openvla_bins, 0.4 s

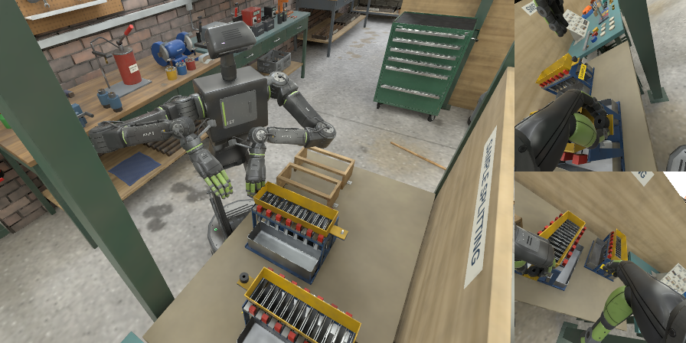R -143 43 991, 5 75 67, 73 43 -54, 96, tips 15 -22 117, 21 116 118, 4 117 119, -12 117 115, -28 114 95. L -18 74 1153, 5 74 67, 15 -67 73, 19, tips 15 -30 124, 24 -64 126, 6 -63 125, -10 -40 59, -21 -40 53. Base. Camera 1024, -5 -74 -67

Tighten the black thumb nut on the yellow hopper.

128 128 128 128 128 128 255 128 128 128 128 128 128 128 128 128 128 128 128 128 128 128 128 128 129 130 186 180 6 128 126 126 128 130 127 128 129 127 128 127 127 128 127 127 128 128 128
